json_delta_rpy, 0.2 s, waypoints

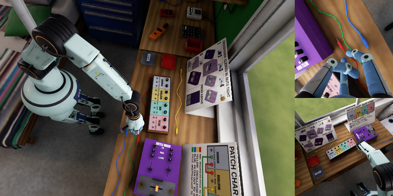R 445 -345 936, 5 -35 -93, -15 92 -36, 23, tips 0 28 103, 13 8 147, -13 8 147. Base. Camera 434 -517 1759, 10 42 -90, 99 -10 6

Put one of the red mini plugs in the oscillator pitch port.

{"arm": {"position": {"x": 5.4, "y": -13.7, "z": -16.1}, "thumb": {"thumb_x": 0.0, "thumb_y": 0.3, "thumb_z": -0.8}, "index": {"index_x": 0.7, "index_y": 0.4, "index_z": 0.1}, "middle": {"middle_x": -0.6, "middle_y": 0.4, "middle_z": 0.1}}}
